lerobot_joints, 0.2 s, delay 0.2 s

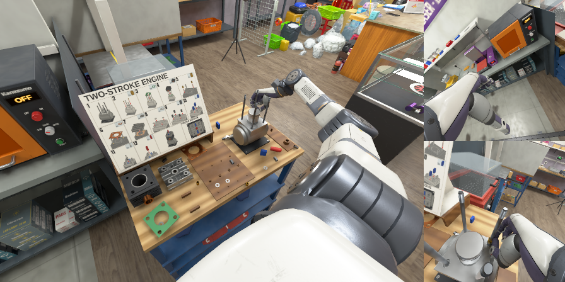R joints 12 67 2 48 102 -62 -31, 475 -689 139, 9 37 -93, 98 -21 2, 0, tips 17 42 103, 19 52 105, 7 45 63, -10 43 56, -22 42 51. L joints -7 89 55 110 93 -100 19, 393 466 517, 0 0 -100, -100 0 0, 96, tips 15 12 123, 21 -106 124, 4 -106 125, -13 -107 122, -28 -104 102. Torso joints 774. Base. Head -44 47. Camera 105 -57 686, 49 -47 -73, -70 -72 0
{"right_j1.pos": 12.1, "right_j2.pos": 66.7, "right_j3.pos": 1.8, "right_j4.pos": 47.7, "right_j5.pos": 101.7, "right_j6.pos": -62.2, "right_j7.pos": -31.1, "right_grip.pos": 0, "right_thumb_x.pos": 17.1, "right_thumb_y.pos": 41.9, "right_thumb_z.pos": 103.2, "right_index_x.pos": 19.5, "right_index_y.pos": 52.4, "right_index_z.pos": 104.7, "right_middle_x.pos": 6.7, "right_middle_y.pos": 45.0, "right_middle_z.pos": 62.8, "right_ring_x.pos": -10.3, "right_ring_y.pos": 42.6, "right_ring_z.pos": 55.8, "right_little_x.pos": -22.1, "right_little_y.pos": 41.8, "right_little_z.pos": 50.7, "left_j1.pos": -7.0, "left_j2.pos": 88.6, "left_j3.pos": 54.7, "left_j4.pos": 109.8, "left_j5.pos": 92.7, "left_j6.pos": -100.4, "left_j7.pos": 18.9, "left_grip.pos": 100, "left_thumb_x.pos": 15.0, "left_thumb_y.pos": 12.0, "left_thumb_z.pos": 123.1, "left_index_x.pos": 21.1, "left_index_y.pos": -105.6, "left_index_z.pos": 124.2, "left_middle_x.pos": 4.0, "left_middle_y.pos": -106.2, "left_middle_z.pos": 125.3, "left_ring_x.pos": -12.6, "left_ring_y.pos": -106.9, "left_ring_z.pos": 121.5, "left_little_x.pos": -28.2, "left_little_y.pos": -104.4, "left_little_z.pos": 102.2, "t1.pos": 774.4, "forward.pos": 0.0, "left.pos": 0.0, "turn_left.pos": 0.0, "pan.pos": -44.1, "tilt.pos": 46.9}

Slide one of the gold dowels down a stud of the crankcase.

{"right_j1.pos": 13.8, "right_j2.pos": 63.7, "right_j3.pos": 0.2, "right_j4.pos": 45.2, "right_j5.pos": 100.2, "right_j6.pos": -61.3, "right_j7.pos": -33.6, "right_grip.pos": 0, "right_thumb_x.pos": 17.4, "right_thumb_y.pos": 37.9, "right_thumb_z.pos": 106.3, "right_index_x.pos": 18.6, "right_index_y.pos": 56.5, "right_index_z.pos": 107.6, "right_middle_x.pos": 6.0, "right_middle_y.pos": 43.5, "right_middle_z.pos": 74.4, "right_ring_x.pos": -10.3, "right_ring_y.pos": 40.4, "right_ring_z.pos": 65.1, "right_little_x.pos": -20.9, "right_little_y.pos": 38.8, "right_little_z.pos": 59.1, "left_j1.pos": -7.3, "left_j2.pos": 88.9, "left_j3.pos": 54.4, "left_j4.pos": 109.6, "left_j5.pos": 92.7, "left_j6.pos": -99.9, "left_j7.pos": 19.0, "left_grip.pos": 100, "left_thumb_x.pos": 15.0, "left_thumb_y.pos": 12.0, "left_thumb_z.pos": 123.1, "left_index_x.pos": 21.1, "left_index_y.pos": -105.6, "left_index_z.pos": 124.2, "left_middle_x.pos": 4.0, "left_middle_y.pos": -106.2, "left_middle_z.pos": 125.3, "left_ring_x.pos": -12.6, "left_ring_y.pos": -106.9, "left_ring_z.pos": 121.5, "left_little_x.pos": -28.2, "left_little_y.pos": -104.4, "left_little_z.pos": 102.2, "t1.pos": 774.1, "forward.pos": 0.0, "left.pos": 0.2, "turn_left.pos": 0.0, "pan.pos": -44.1, "tilt.pos": 46.9}
